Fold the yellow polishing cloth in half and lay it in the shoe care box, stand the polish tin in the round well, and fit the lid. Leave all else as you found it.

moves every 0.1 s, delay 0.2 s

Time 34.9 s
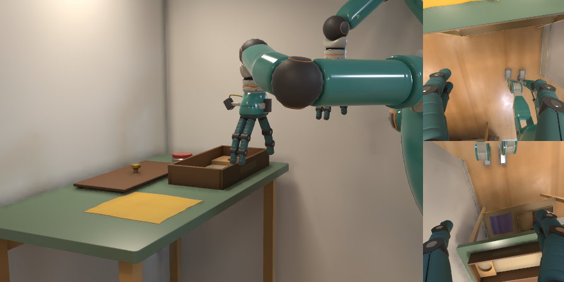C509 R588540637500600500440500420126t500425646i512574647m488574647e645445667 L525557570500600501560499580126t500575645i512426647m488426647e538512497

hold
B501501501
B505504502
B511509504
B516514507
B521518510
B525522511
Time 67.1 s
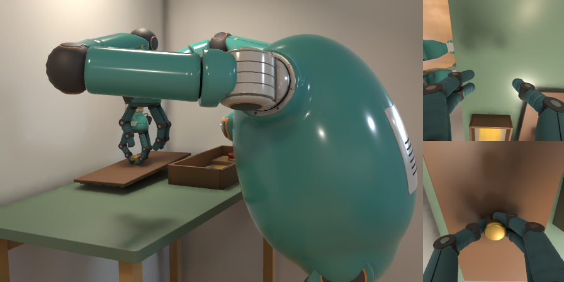C509 R442577667500600500590500455008t500485643i512506644m488513646e511494676 L460550575500600500410500544060t500539645i512462646m488462646e435505504

R530467504t500515493i500490496m500485494
R546484506e541483519
R552495507t500515494i500491497e545487519
R549497505e544492517
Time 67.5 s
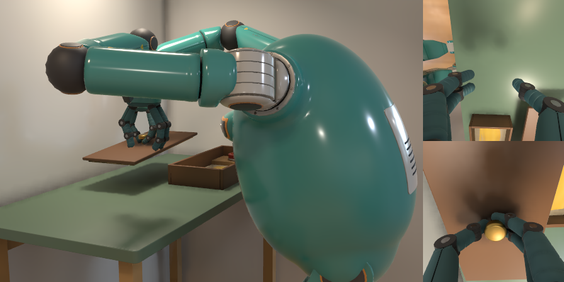C509 R451562668500600500590500455006t500485643i512505644m488511645e519485679 L460550574500600501410500544060t500539645i512462646m488462646e435505504

R538498504e536496511
R526500502
R513500501
hold
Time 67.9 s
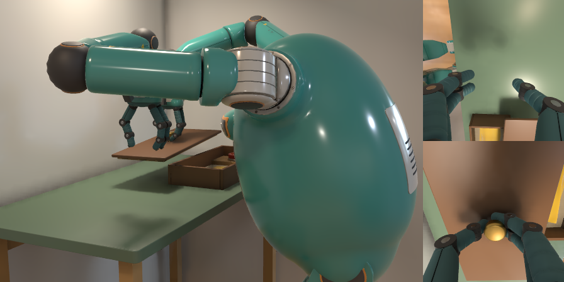C509 R470562670499600500590501455006t500485644i512505644m488511645e538481687 L460551575500600500410500544060t500539645i512462646m488462646e436505504

hold
R500500500
hold
hold
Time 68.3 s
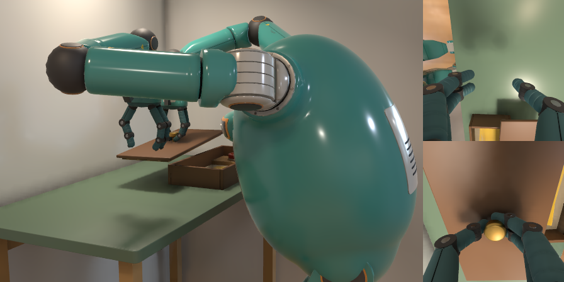C509 R472562670500600500590500456006t500485644i512505644m488511646e541481688 L460550574500600501410500544060t500539645i512462646m488462646e435505504

R509499501t500516493i500492498m500484493
R519499503499500500500
R531499506498501499500
R540499508498501499500
R546499508
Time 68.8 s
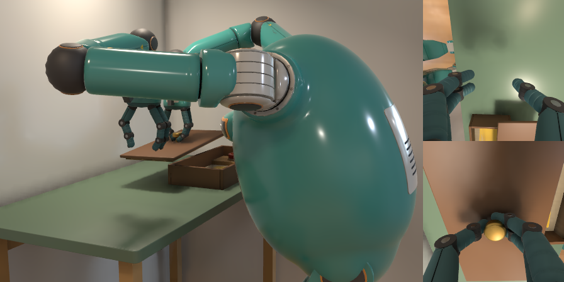C509 R476562671500600500590500455006t500485644i512504644m488511646e545482689 L460551574500600500410500544060t500539645i512462646m488462646e435505504

R548500508498500500500
R545500508
R541500507498501499500
R532502505498501499500i500494498
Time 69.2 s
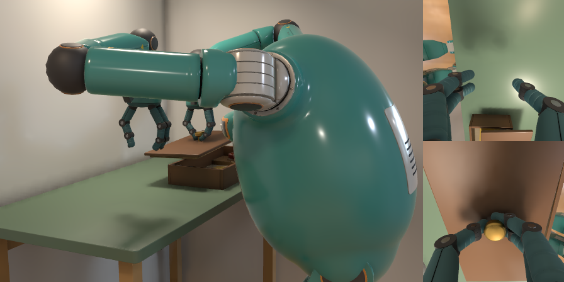C509 R494562675500600497589499455006t500485644i512504644m488511646e565485691 L460550575500600501410500544060t500539645i512462646m488462646e435505504

R523505504
R513508503
R507511501
R503512500
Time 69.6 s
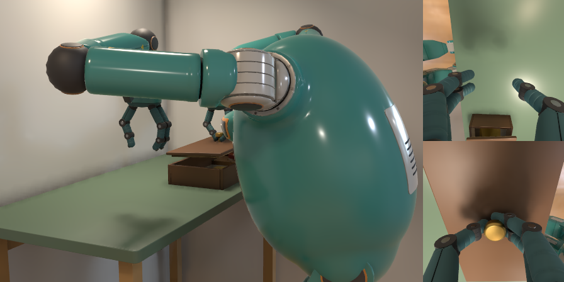C509 R509564677501600495589497454006t500485644i512504644m488511646e580488690 L460550575500600501410500544060t500539645i512462646m488462646e435505504

R501509500
R500506500
R499504500
R497501499
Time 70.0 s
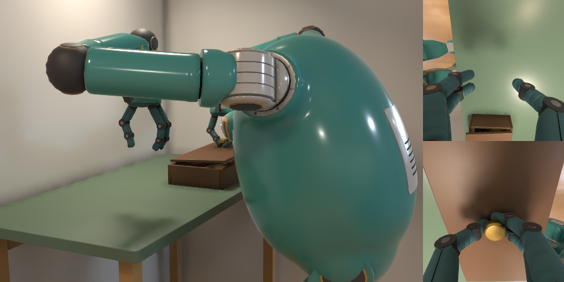C509 R511569678501600495589497454006t500485644i512504644m488511646e581489690 L460550575500600500410500544060t500539645i512462646m488462646e435505504

R495499498t500517492m500483492
R494499498
R495500498500500501500
R497502499500500503500
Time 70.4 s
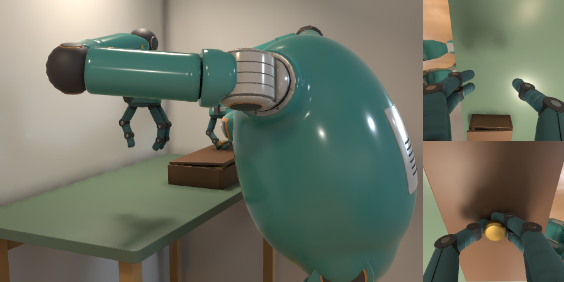C509 R510570677501600495589497454006t500485644i512504644m488511645e579489691 L460550575500600500410500544060t500539645i512462646m488462646e435505504

R500503499500500504500
R502504500500500504500
R503504500499500503500i500495499
R502502500500500502500
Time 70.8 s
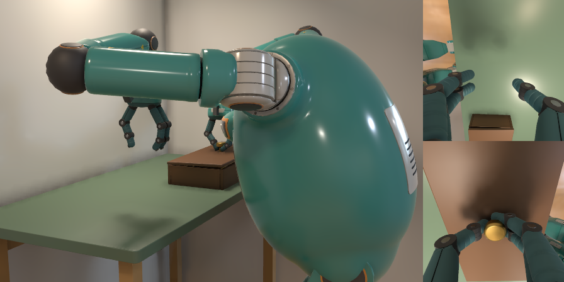C509 R509571677497600495589500454006t500485644i512505644m488511645e579489691 L460550575500600500410500544060t500539645i512462646m488462646e435505504

R501500500500500501500
hold
hold
R501501500t500509497i500498500m500491497
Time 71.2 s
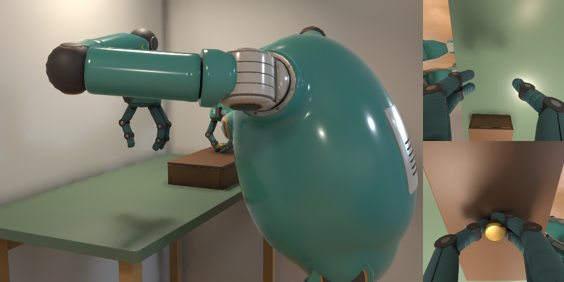C509 R509573677494600495589503454006t500485644i512504644m488511645e582490690 L460550574500600501410500544060t500539645i512462646m488462646e435505504

Rt500499500i500499500m500499500
Rt500498500i500501500m500501500
Rt500497500i500503500m500503500
Rt500497500i500505500m500505500
R500501500t500491501i500515502m500511501
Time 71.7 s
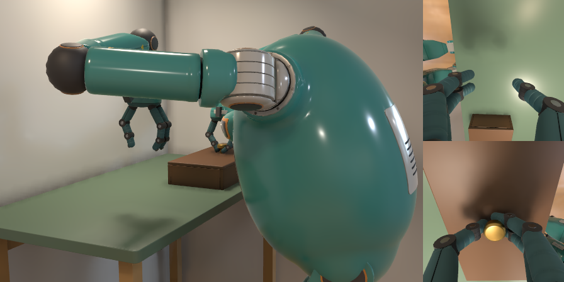C509 R509573677494600495589503454008t500483644i512504644m488511646e582490690 L460550574500600500410500544060t500539645i512462646m488462646e435505504

Rt500481501i500526502m500520501
Rt500479501i500528502m500522501
Rt500486501i500529501m500520500
Rt500499501i500524501m500515500
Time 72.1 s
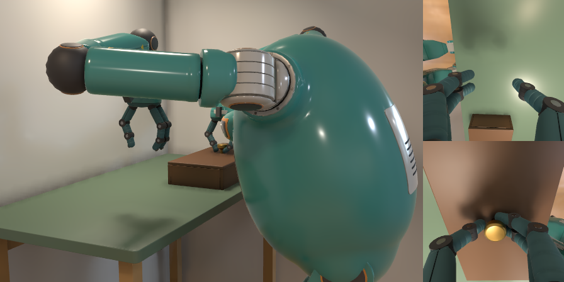C509 R509573677494600495589503454024t500476644i512513644m488519645e582490690 L460550574500600500410500544060t500539645i512462646m488462646e435505504

R501498500t500505501i500519502
R501490500t500506500m500502501
R499481500t500496500i500514500m500501501
R497475501501500500500i500498501m500499501
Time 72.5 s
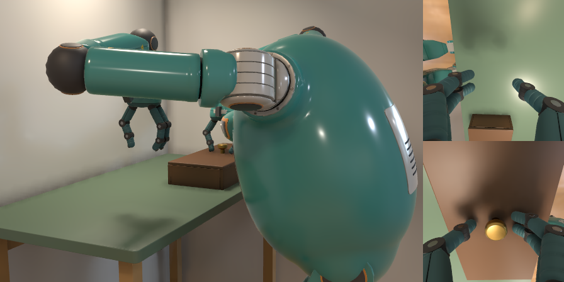C509 R509572677494600495589502454056t500464645i512535644m488538646e582490690 L460551574500600500410500544060t500539645i512462646m488462646e435505504

R495472502502499498500t500494500i500493500m500499500
R491467502503499496500i500490501
R490467502503499496500
R492474502503499497500m500499500
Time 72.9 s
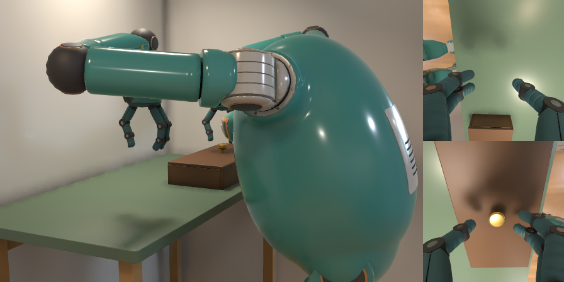C509 R508562677495600496589502454063t500462645i512545646m488539647e583489690 L460550574500600500410500544060t500539645i512462646m488462646e435505504

R495484502502500498500
R498493501i500499500
hold
hold
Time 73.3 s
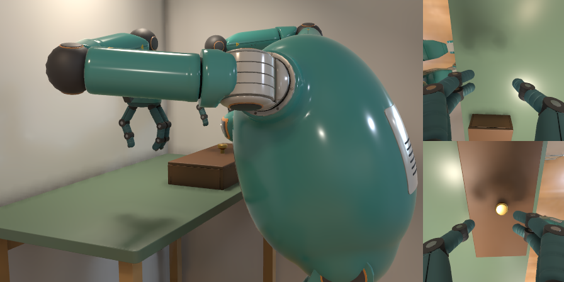C509 R505551678500600500589500455060t500461645i512539647m488538646e578487690 L460550574500600500410500544060t500539645i512462646m488462646e435505504

hold
hold
hold
hold
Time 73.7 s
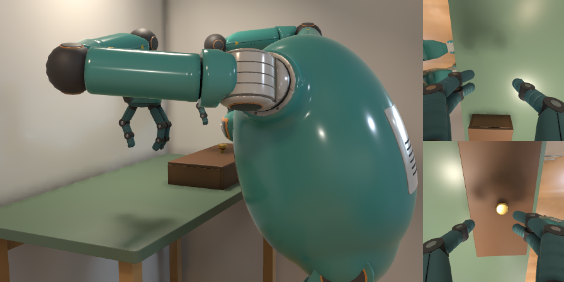C509 R505551678500600500589500455060t500461645i512538647m488538646e578487690 L460550574500600500410500544060t500539645i512462646m488462646e435505504

hold
hold
hold
hold
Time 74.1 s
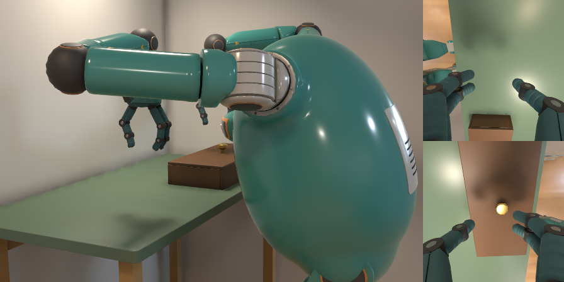C509 R505551678500600500589500455060t500461645i512538647m488538646e578487690 L460550574500600500410500544060t500539645i512462646m488462646e435505504

done
